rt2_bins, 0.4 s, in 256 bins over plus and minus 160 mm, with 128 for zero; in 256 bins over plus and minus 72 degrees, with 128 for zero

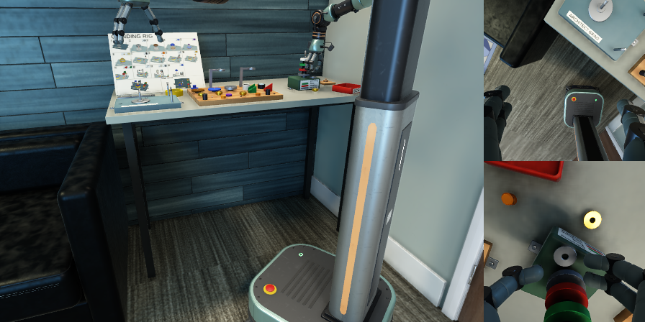R 374 -582 935, 9 0 -100, 0 100 0, 43, tips 0 -32 130, 12 28 131, -12 28 131. L 563 239 1105, 0 0 -100, 0 -100 0, 126, tips 0 75 145, 12 -74 147, -12 -74 147. Base. Camera -300 840 1124, 57 -72 -39, -79 -62 -1

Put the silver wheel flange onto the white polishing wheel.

0 128 128 115 128 128 128 172 128 129 128 128 129 128 128 128 127 128 128 128 128 128 128 0 128 128 128 128 128 128 128 128 128 128 128 128
